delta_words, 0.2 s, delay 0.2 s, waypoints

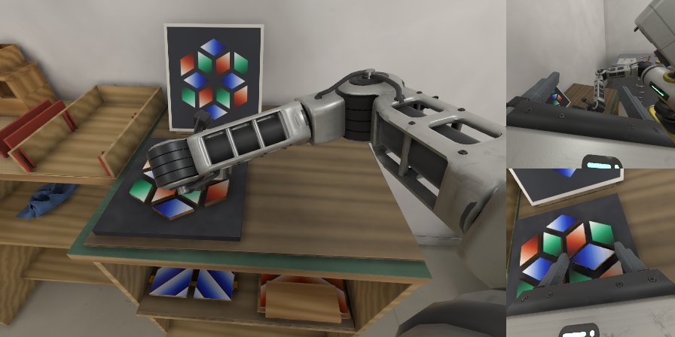R -105 371 399, 3 70 72, 100 0 -4, 85. L -319 -73 169, 92 7 39, 34 37 -86, 110. Base. Head -25 43. Camera 430, 0 68 73, 100 0 0

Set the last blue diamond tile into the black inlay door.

R left 1 down 12 close 9 L right 0 B500500501 E501498
